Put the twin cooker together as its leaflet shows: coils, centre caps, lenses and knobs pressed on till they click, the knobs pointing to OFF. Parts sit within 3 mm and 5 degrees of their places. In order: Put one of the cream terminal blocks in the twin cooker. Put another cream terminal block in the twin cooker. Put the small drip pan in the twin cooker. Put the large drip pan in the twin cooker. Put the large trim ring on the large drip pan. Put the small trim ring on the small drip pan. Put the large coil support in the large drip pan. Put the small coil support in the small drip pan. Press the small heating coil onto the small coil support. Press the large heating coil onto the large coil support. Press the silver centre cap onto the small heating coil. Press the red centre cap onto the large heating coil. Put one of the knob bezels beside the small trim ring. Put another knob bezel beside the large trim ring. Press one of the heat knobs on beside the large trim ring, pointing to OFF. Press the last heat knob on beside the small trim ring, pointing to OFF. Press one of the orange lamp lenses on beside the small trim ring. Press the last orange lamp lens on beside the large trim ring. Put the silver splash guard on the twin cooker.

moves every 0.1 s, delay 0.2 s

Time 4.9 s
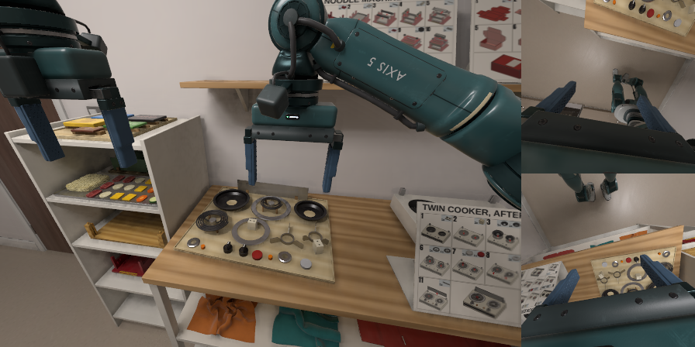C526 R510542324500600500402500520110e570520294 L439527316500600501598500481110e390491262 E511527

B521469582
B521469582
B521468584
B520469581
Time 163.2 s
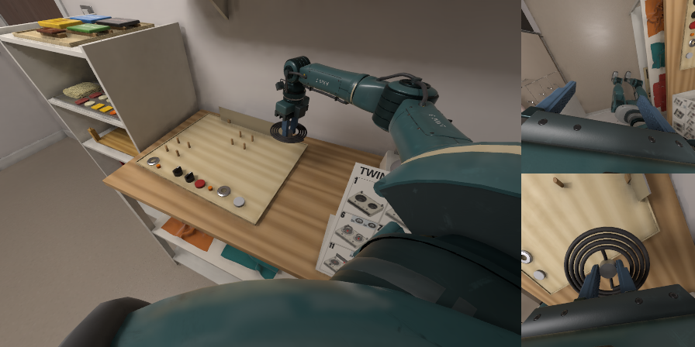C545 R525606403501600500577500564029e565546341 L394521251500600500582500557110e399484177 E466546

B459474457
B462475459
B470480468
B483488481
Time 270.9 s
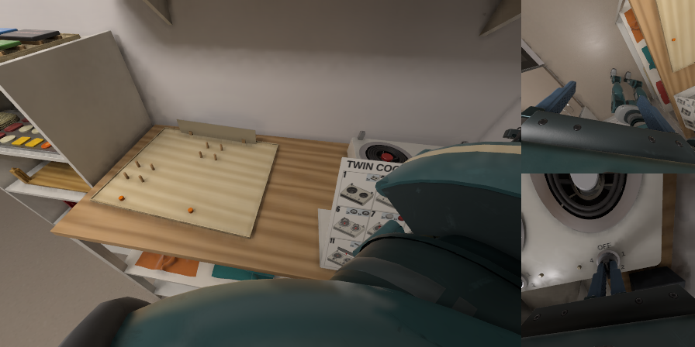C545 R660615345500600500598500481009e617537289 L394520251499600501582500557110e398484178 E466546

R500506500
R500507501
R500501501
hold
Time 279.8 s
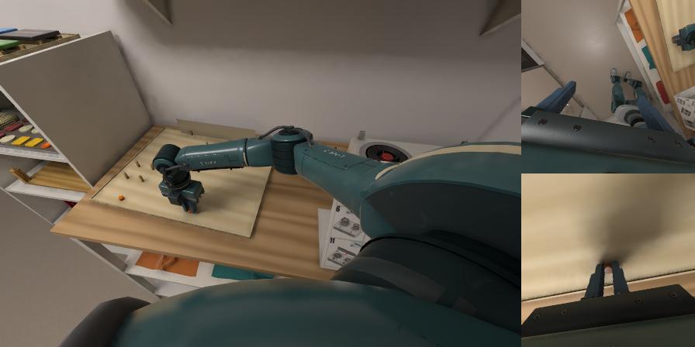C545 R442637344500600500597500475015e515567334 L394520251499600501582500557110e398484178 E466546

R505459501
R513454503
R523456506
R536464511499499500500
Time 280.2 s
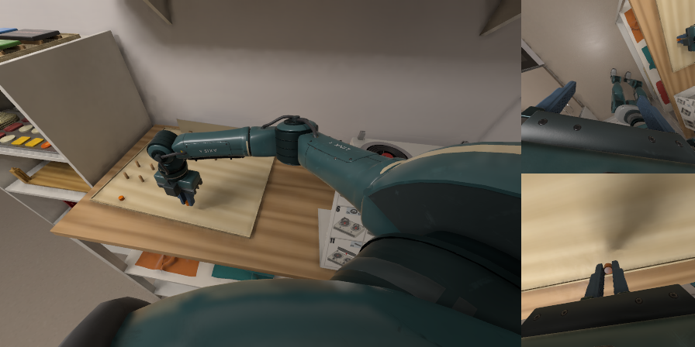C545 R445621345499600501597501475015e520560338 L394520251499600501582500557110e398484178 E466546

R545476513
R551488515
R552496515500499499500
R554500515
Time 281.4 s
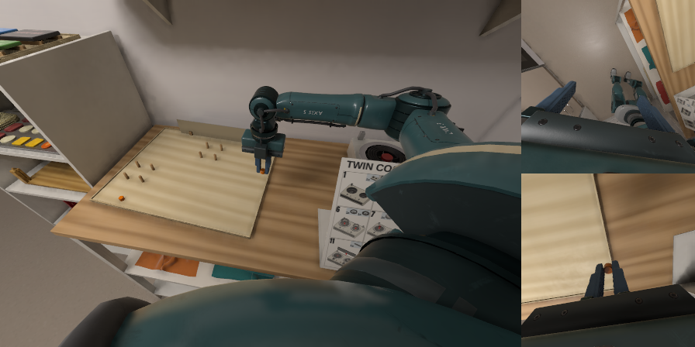C545 R507610362499600500597501478015e579549335 L394520251499600501582500557110e398484178 E466546

R554501507500499499500
R555501504
R555500502
R555500500
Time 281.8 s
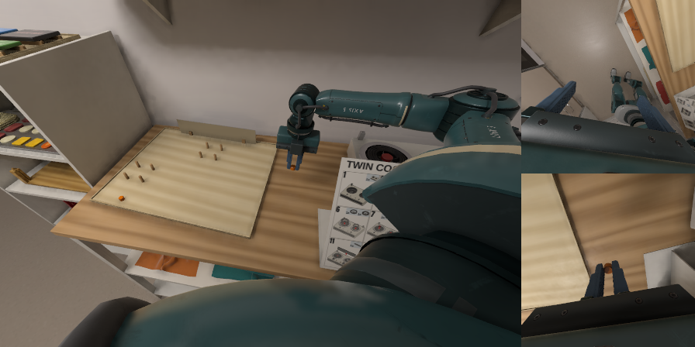C545 R533610365500600500598500478015e595544324 L394520251499600501582500557110e398484178 E466546

R555500498500499500500
R555500496
R555500494
R555500492
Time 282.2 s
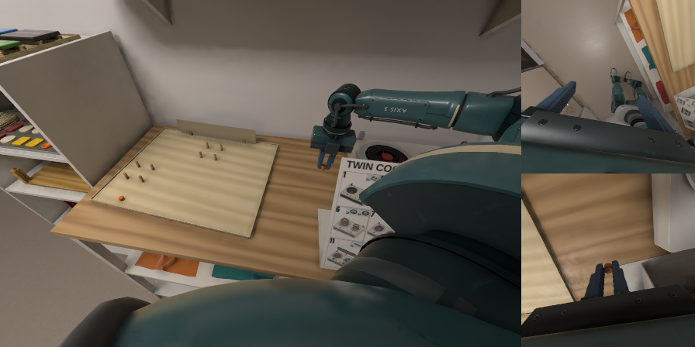C545 R554610364500600500598500479015e607537311 L394520251499600501582500557110e398484178 E466546

R555500491500499500500e515487470
R554500491e513491471
R555500491
R555500490
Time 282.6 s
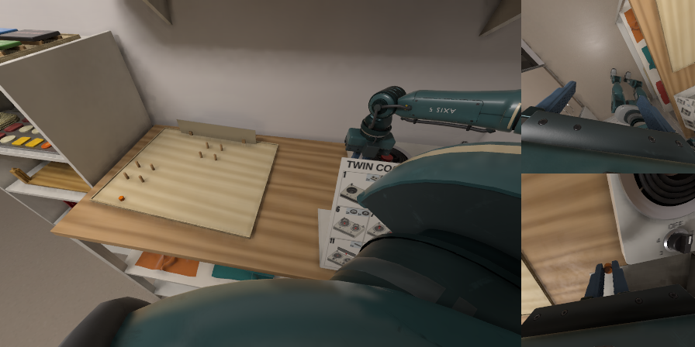C545 R581610360500600500598500480015e614531297 L394520251499600501582500557110e398484178 E466546

R554501490
R555500490
R555500490500499499500
R555500490
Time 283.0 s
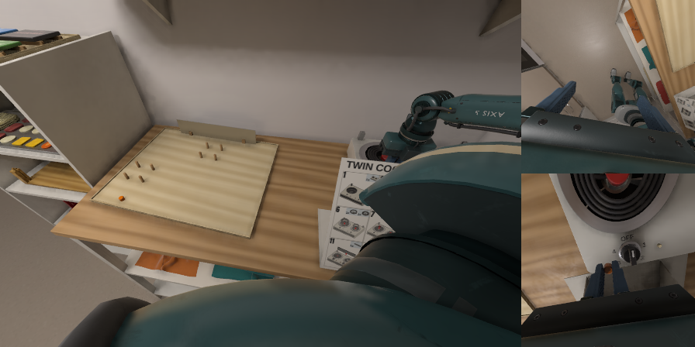C545 R601610357500600500598500480015e617527287 L394521251499600501582500557110e398484178 E466546

R554500490e503503489
R555500490
R553501490500499500500
R547504492
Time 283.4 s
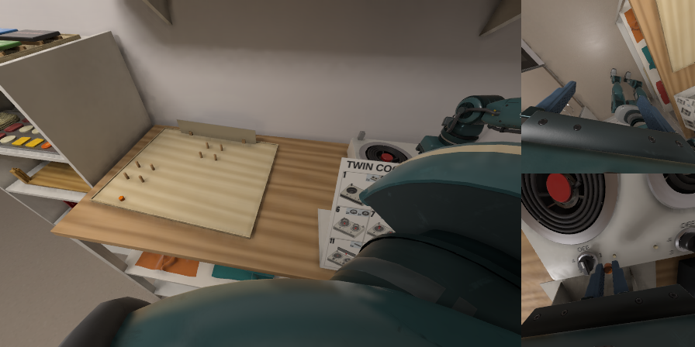C545 R628610351500600500598500481015e618527283 L394520251499600501582500557110e398484178 E466546

R538508493
R522513496
R508514499
R501509501
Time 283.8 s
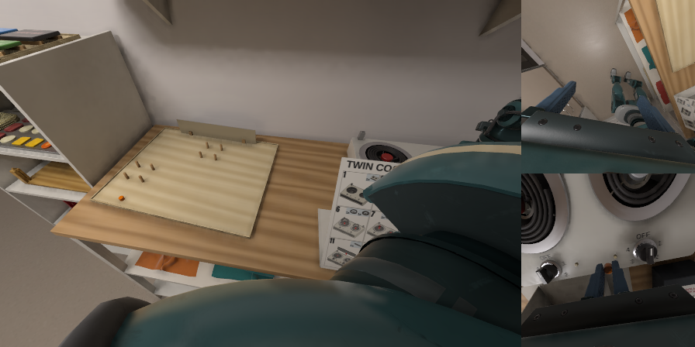C545 R644613348500600500598500482015e618530284 L394520251499600501582500557110e398484178 E466546

hold
R500500500
hold
hold
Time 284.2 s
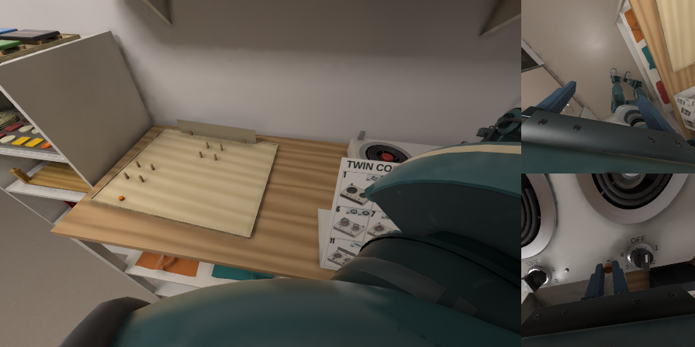C545 R645615348500600500598500482015e618531285 L394520251499600501582500557110e398484178 E466546

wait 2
R500504500
R500507500
R500508500
R500507500
hold
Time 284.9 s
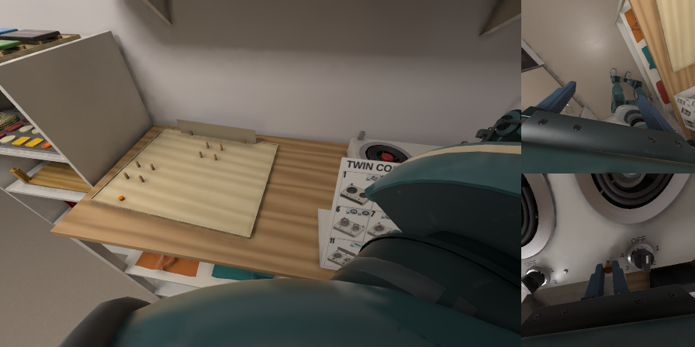C545 R645618348500600500598500482015e617531286 L394520251499600501582500557110e398484178 E466546

R500501500
hold
hold
R500502500
R500504500
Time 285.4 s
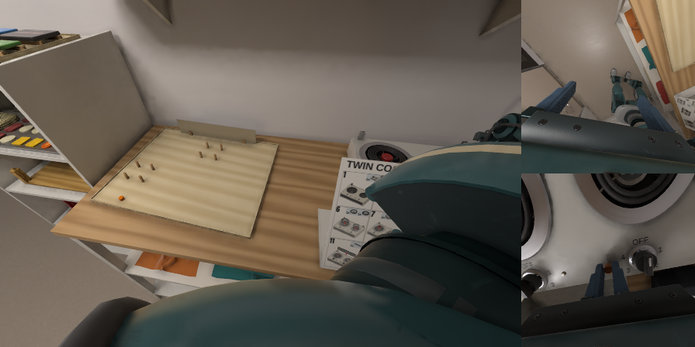C545 R645619348500600500598500482015e617532287 L394520251499600501582500557110e398484178 E466546

R500505500
R500505500
R500505500
R500506501
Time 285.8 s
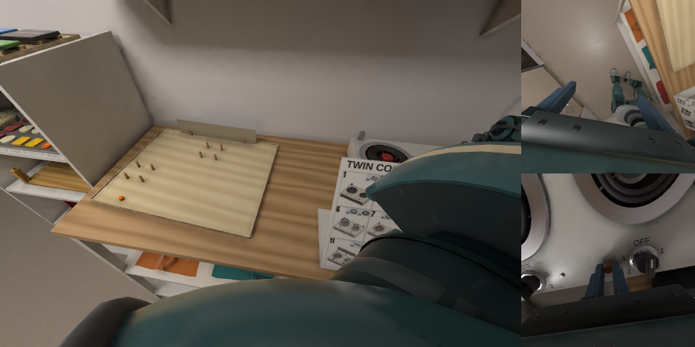C545 R645621348500600500598500482015e617532287 L394520251499600501582500557110e398484178 E466546

R500506500
R500508500
R501501501
R500501500
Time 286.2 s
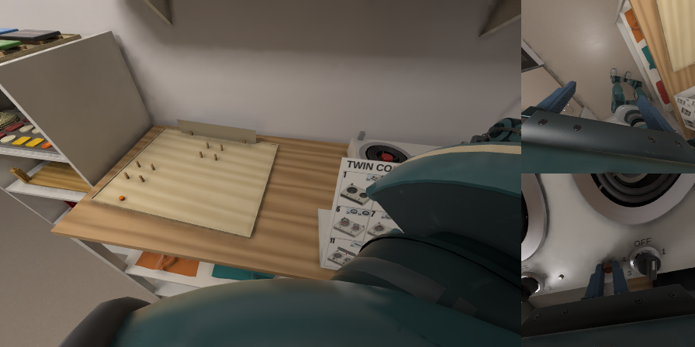C545 R645622349500600500598500482015e618533288 L394521251499600501582500557110e399484178 E466546

hold
hold
hold
hold
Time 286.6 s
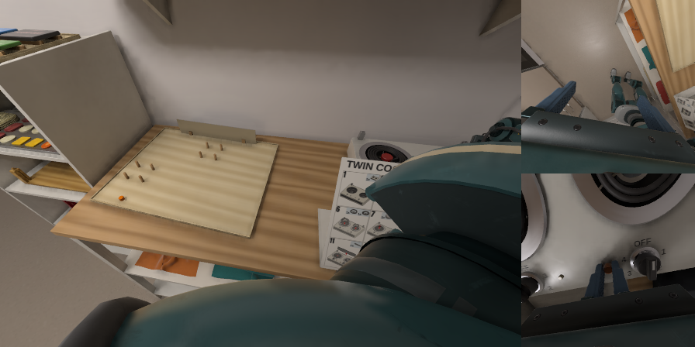C545 R645621348500600500598500482015e617532288 L394520251499600501582500557110e398484178 E466546

hold
R500500500
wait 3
R500500500500500500514
R500500500500500500510
hold
hold
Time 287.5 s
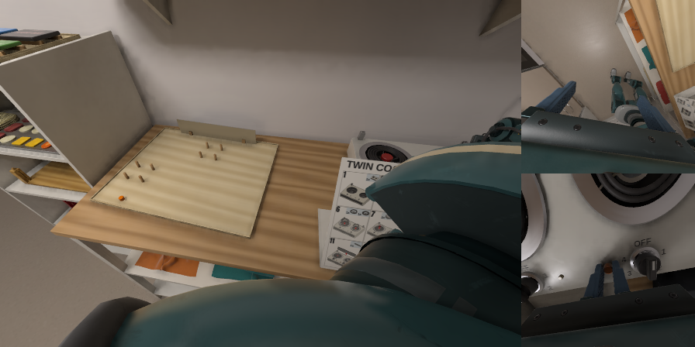C545 R645621348500600500598500482025e617532288 L394520251499600501582500557110e398484178 E466546

R500496500
R500488500
R500479500
R500471500
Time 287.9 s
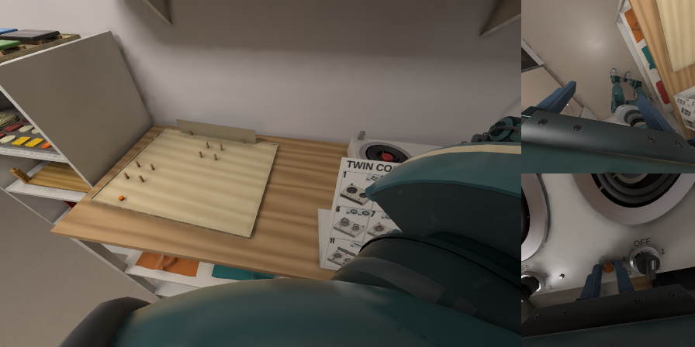C545 R645619348500600500598500482025e617531287 L394520251499600501582500557110e398484178 E466546

R500470499
R500477500
R500487500
hold
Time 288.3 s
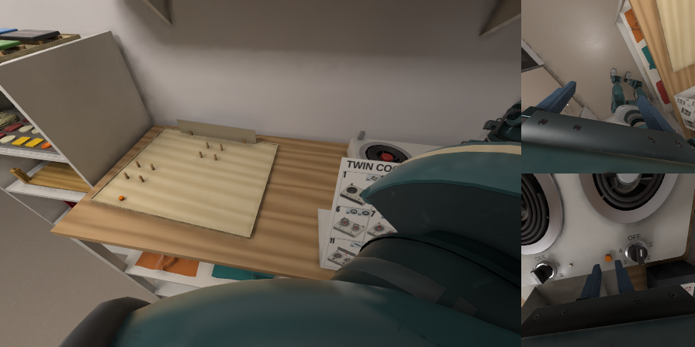C545 R645607348500600500598500482025e618527283 L394520251499600501582500557110e398484178 E466546

hold
hold
hold
B501501501
B506505511
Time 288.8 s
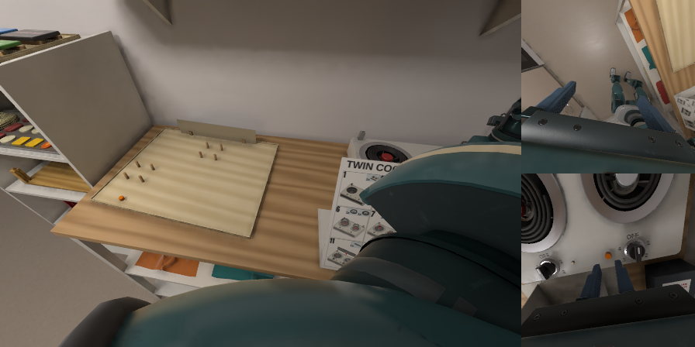C545 R645606348500600500598500482025e618527283 L394520251499600501582500557110e398484178 E466546

B514513528
B521521543
B523524548
B521521543
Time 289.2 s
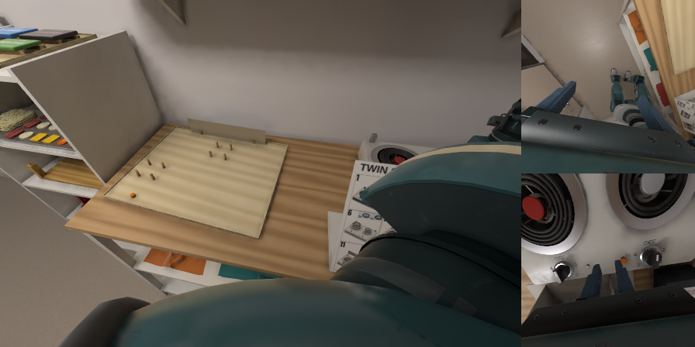C545 R645607348500600500598500482025e617527283 L394520251499600501582501557110e398484178 E466546

B513513527
B507506513
B509507517
B518513533
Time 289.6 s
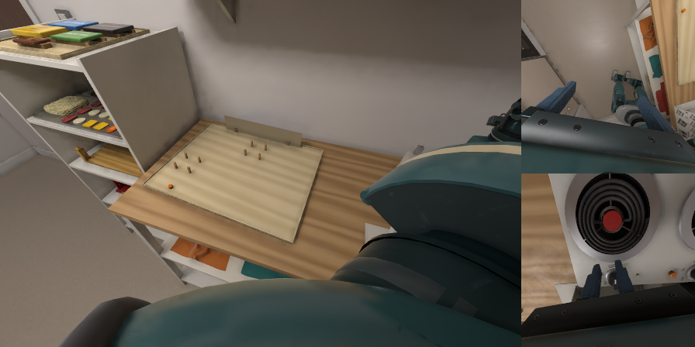C545 R645606348500600500598500482025e618527283 L394520251499600501582500557110e398484178 E466546

B525519547
B527519548
B522515538
B511508519
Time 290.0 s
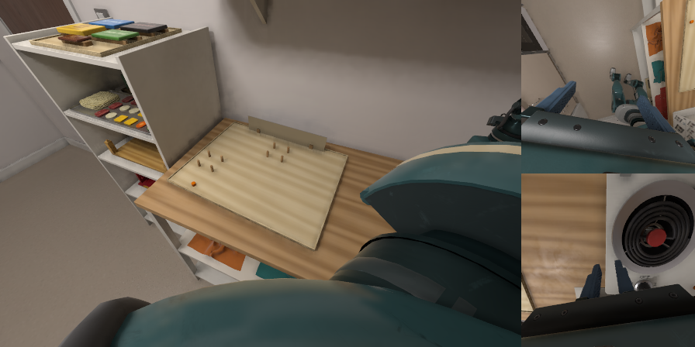C545 R645606348501600500598499482025e621527280 L394521251500600501582500557110e400484179 E466546

hold
hold
hold
hold
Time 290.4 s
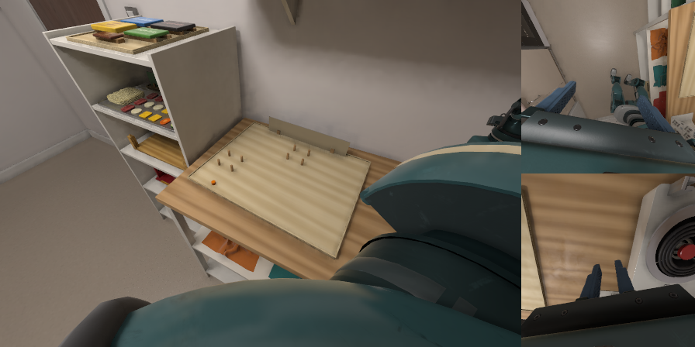C545 R645607348500600500598500482025e617527283 L394520251499600501582500557110e398484178 E466546

hold
hold
hold
hold
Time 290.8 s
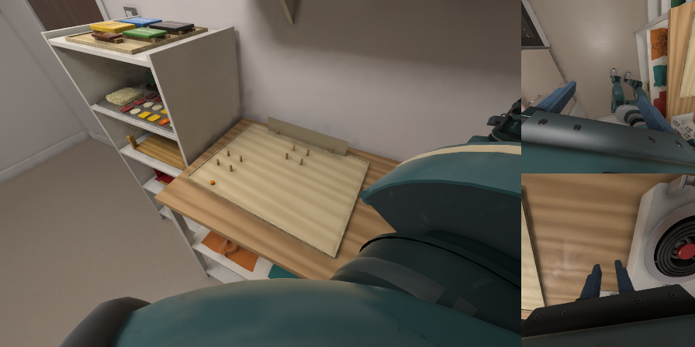C545 R645606348500600500598500482025e618527283 L394520251499600501582500557110e398484178 E466546

hold
R492500501
R482500502500500500503
R470500504
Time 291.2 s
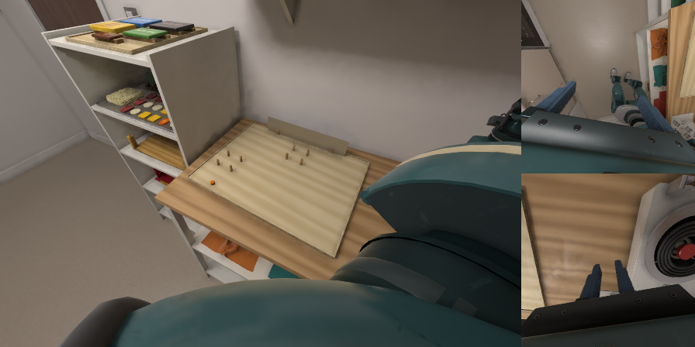C545 R642606349500600500598500482026e618526283 L394520251499600501582500557110e398484178 E466546

R459500505
R451501506
R447501507e499497503
R446501507e499501506
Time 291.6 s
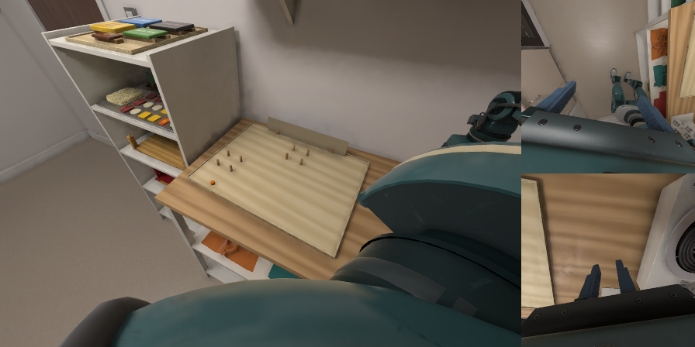C545 R627607351501600500598499482028e617523282 L394520251499600501582500557110e398484178 E466546

R445500507
R445501507
R446501507
R445501508500501501500
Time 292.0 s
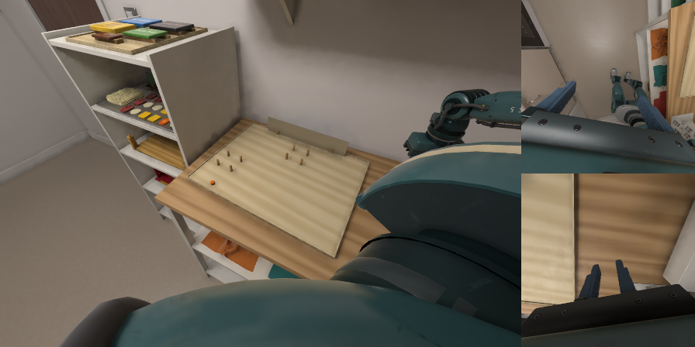C545 R604607354501600500598499482028e616523286 L394520251499600501582500557110e398484178 E466546

R446500507
R445500507
R445501507
R446501507
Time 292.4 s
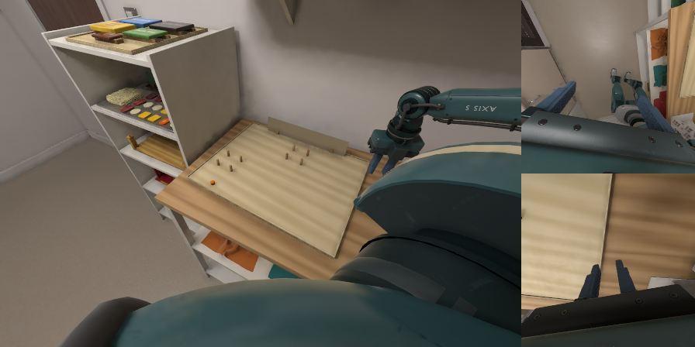C545 R580607357500600500598500481028e614527295 L394520251499600501582500557110e398484178 E466546

R445501507
R446500508
R446500507
R445501507500501500500
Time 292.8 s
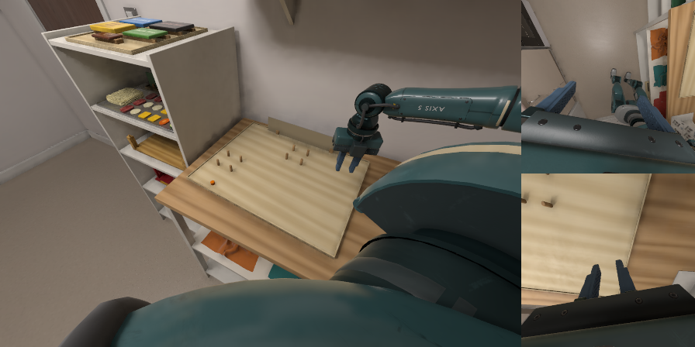C545 R553607361500600500598500481028e608535309 L394520251499600501582500557110e398484178 E466546

R445501508
R446501508
R446500507e463519531
R446500507e460516529
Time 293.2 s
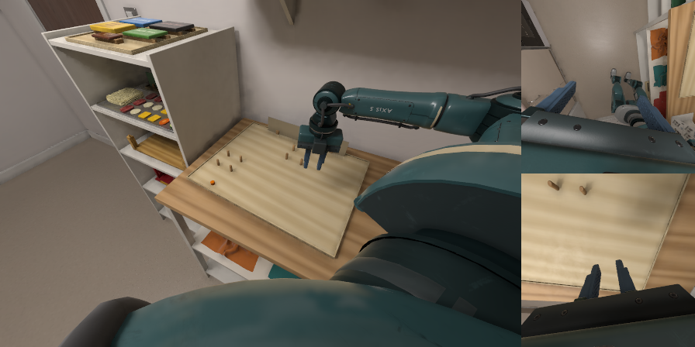C545 R530608364500600500598500480028e595546323 L394520251499600501582500557110e398484178 E466546

R445500507e457514527
R445501507
R445501507
R446501507
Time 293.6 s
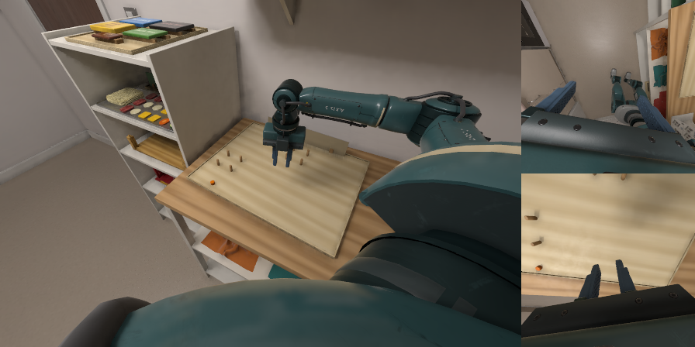C545 R506608367500600500598500480028e577552335 L394520251499600501582500557110e398484178 E466546

R445500507
R445500507
R446501507
R447504507500501500500
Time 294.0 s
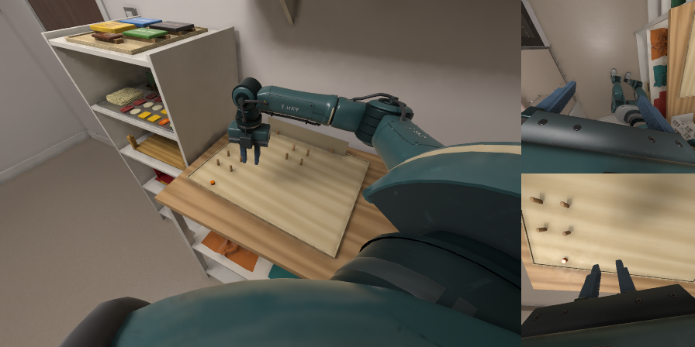C545 R485608370500600500598500480028e554556342 L394520251499600501582500557110e398484178 E466546

R447508507
R453520507
R459531506501500501500
R473538504
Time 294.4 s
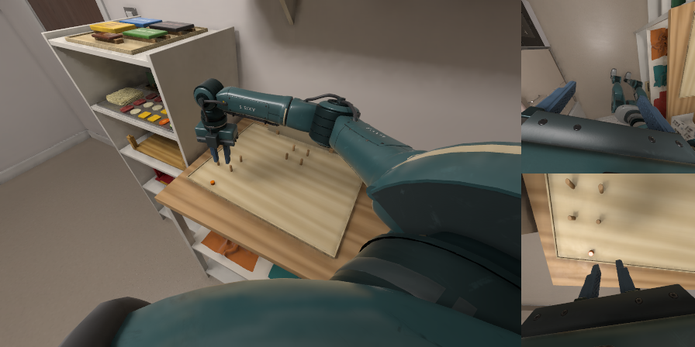C545 R461615373501600499598499479028e530557341 L394520251499600501582500557110e398484178 E466546

R486539503
R495532502
R499521501
R501510500
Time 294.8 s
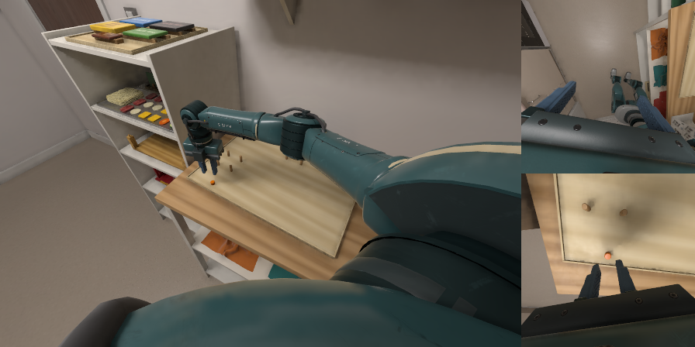C545 R455628374500600499598500479028e519562337 L394520251499600501582500557110e398484178 E466546

hold
R500501501
hold
R500500500
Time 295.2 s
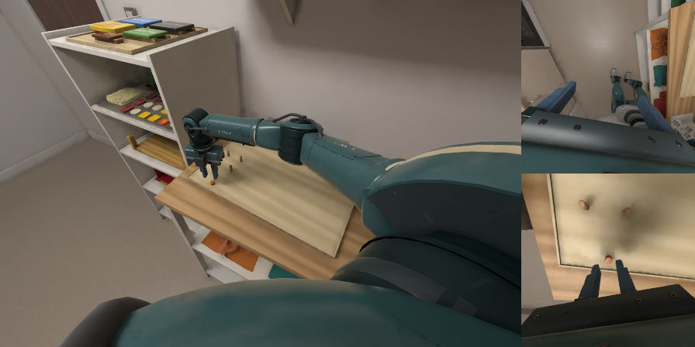C545 R455631374500600500598500479028e519564336 L394520251499600501582500557110e398484178 E466546

hold
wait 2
R501505500
R501510500
R501515500
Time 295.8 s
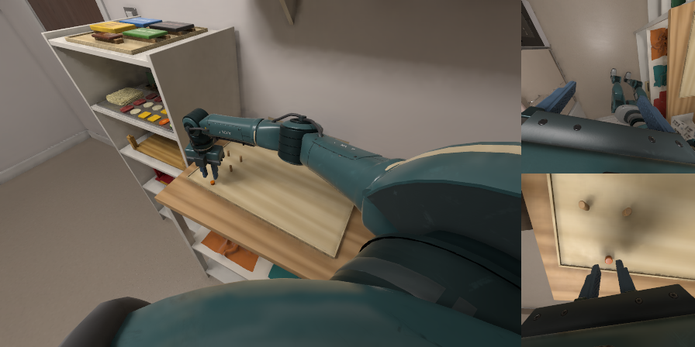C545 R455631374500600500598500479028e519564336 L394520251499600501582500557110e398484178 E466546

R500517499
R500514499
R500510500
hold
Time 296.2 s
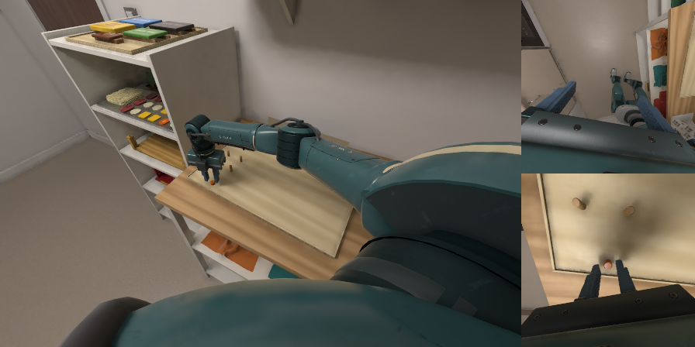C545 R455638374500600500598500479028e517566335 L394520251499600501582500557110e398484178 E466546

hold
hold
R500500500500500500480
hold
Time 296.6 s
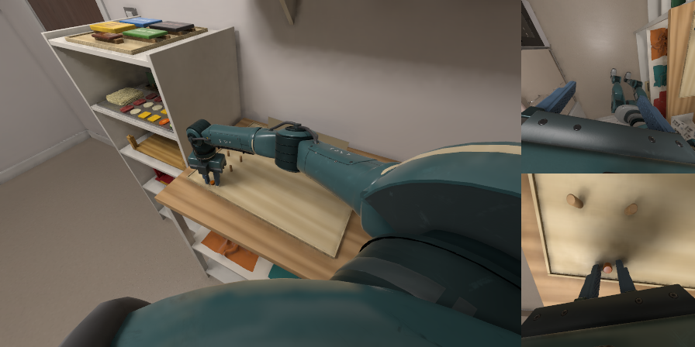C545 R455639374500600500598500479028e517567335 L394520251499600501582500557110e398484178 E466546

hold
hold
hold
hold
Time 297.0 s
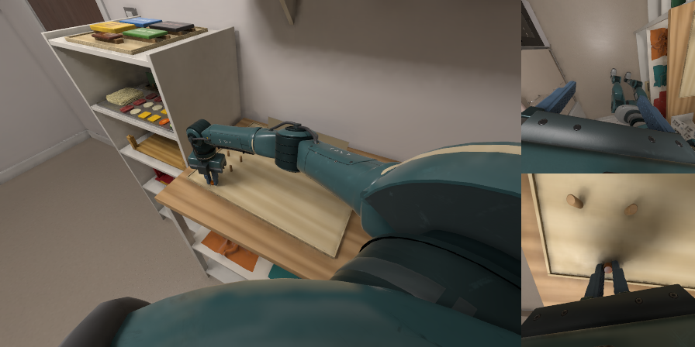C545 R455639374500600500598500479015e517567335 L394520251499600501582500557110e398484178 E466546

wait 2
R500492500
R500481500
R501468500
R504459500
R513455497
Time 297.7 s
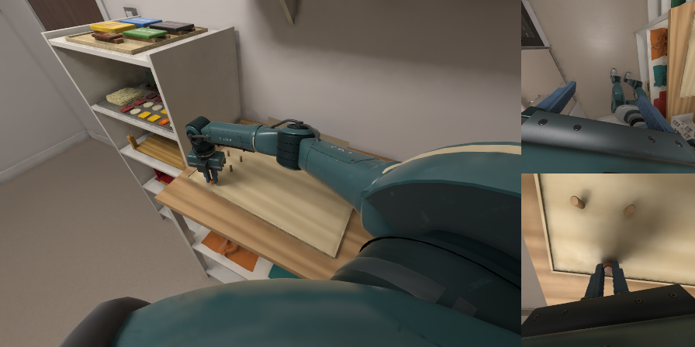C545 R455631374500600500598500479015e519564337 L394520251499600501582500557110e398484178 E466546

R524455494
R536464491500501500500
R545476488
R551489486
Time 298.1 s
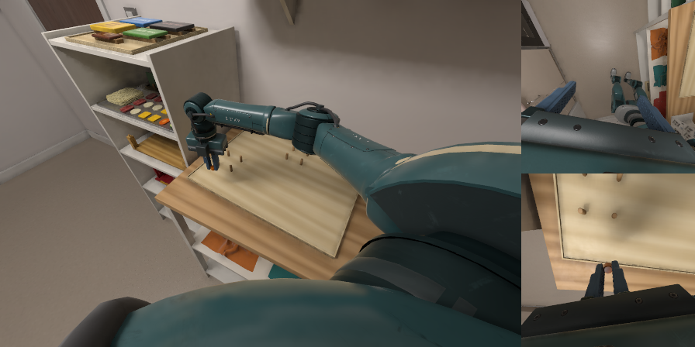C545 R465613372500600501598501479015e534558342 L394520251499600501582500557110e398484178 E466546

R554497485
R555500486499501499500
R555501486
R555501485499501500500
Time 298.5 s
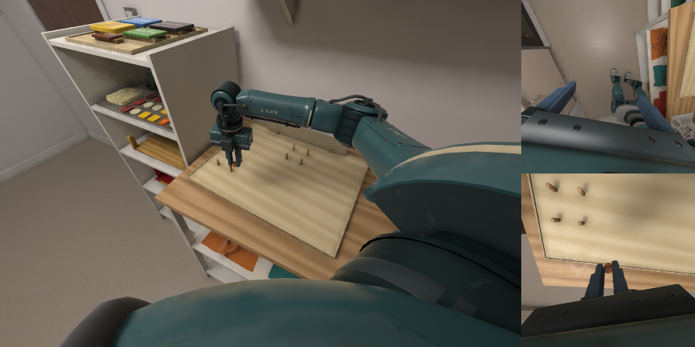C545 R487609366500600501598500478015e558557341 L394520251499600501582500557110e398484178 E466546

R555502485499501500500
R554501486
R554501486499501500500
R554501486
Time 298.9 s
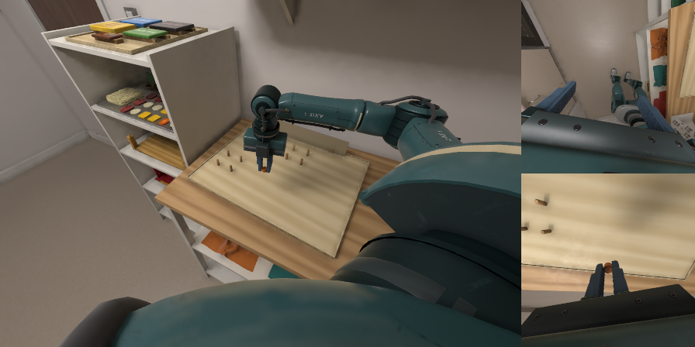C545 R511610359500600501597500477015e581553333 L394520251499600501582500557110e398484178 E466546

R554501486
R553500486
R554500486500501499500
R554500486500502500500
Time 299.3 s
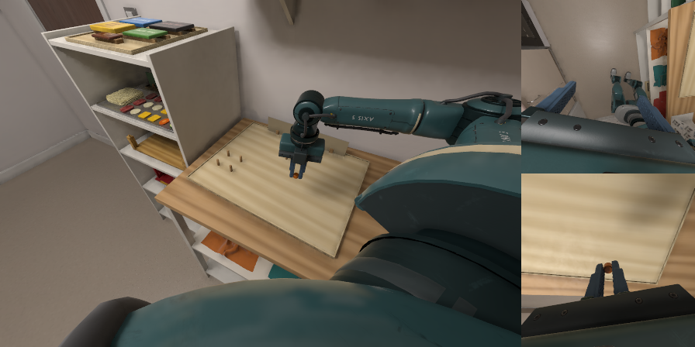C545 R534610353500600500597500476015e600543319 L394520251499600501582500557110e398484178 E466546

R555500486
R554500486e521472458
R554500486499501499500e517475459
R553500486e513476460
